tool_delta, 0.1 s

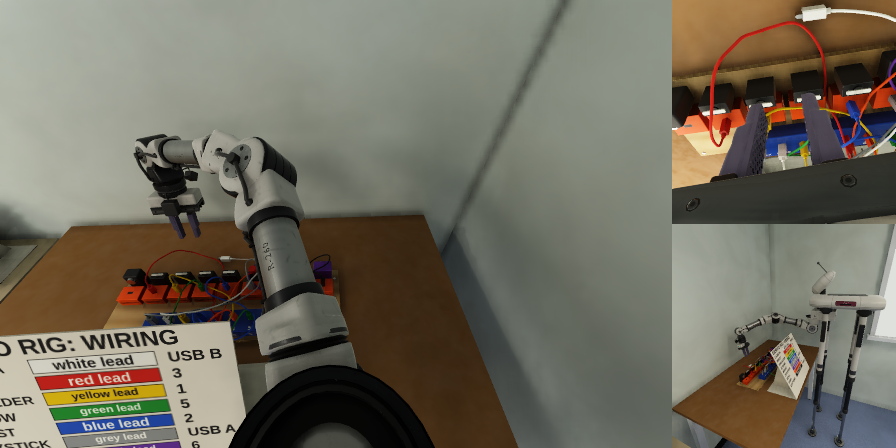R -400 524 468, 3 97 -25, 99 0 13, 30. Base. Camera 1482, 0 72 69, 100 0 0

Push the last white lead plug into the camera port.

R504511500505498519500 B500500500
